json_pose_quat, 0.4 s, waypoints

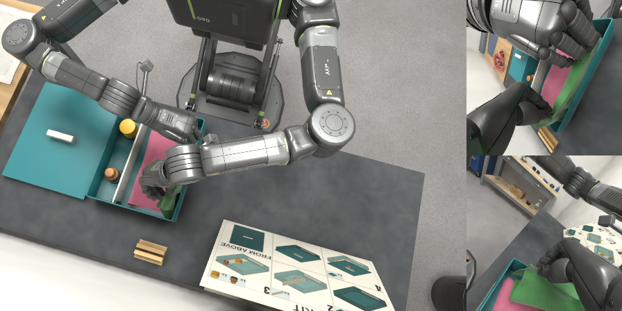R 397 5 110, 0 20 -98, 1 98 20, 0, tips 14 41 125, 23 52 126, 3 51 126, -13 47 122, -27 49 109. L 561 -8 116, 42 12 -90, 32 91 27, 0, tips 14 -42 126, 23 -52 126, 3 -51 127, -12 -47 122, -27 -49 109. Base. Camera 649 187 982, -25 -6 -97, -26 96 0
{"right": {"position": [0.397, 0.005, 0.110], "rotation": [0.000, -0.004, -0.995, -0.100], "gripper": 0.000, "thumb": [0.014, 0.041, 0.125], "index": [0.023, 0.052, 0.126], "middle": [0.003, 0.051, 0.126], "ring": [-0.013, 0.047, 0.122], "little": [-0.027, 0.049, 0.109]}, "left": {"position": [0.561, -0.008, 0.116], "rotation": [0.200, 0.190, 0.956, 0.103], "gripper": 0.000, "thumb": [0.014, -0.042, 0.126], "index": [0.023, -0.052, 0.126], "middle": [0.003, -0.051, 0.127], "ring": [-0.012, -0.047, 0.122], "little": [-0.027, -0.049, 0.109]}, "base": [0.000, 0.000, 0.000]}

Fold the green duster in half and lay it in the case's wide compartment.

{"right": {"position": [0.397, -0.016, 0.091], "rotation": [-0.001, -0.004, -0.999, -0.045], "thumb": [0.017, 0.061, 0.117], "index": [0.020, 0.039, 0.121], "middle": [0.004, 0.046, 0.123]}, "left": {"position": [0.560, -0.030, 0.095], "rotation": [0.188, 0.208, 0.955, 0.093], "thumb": [0.017, -0.065, 0.117], "index": [0.020, -0.037, 0.120], "middle": [0.004, -0.043, 0.123]}}
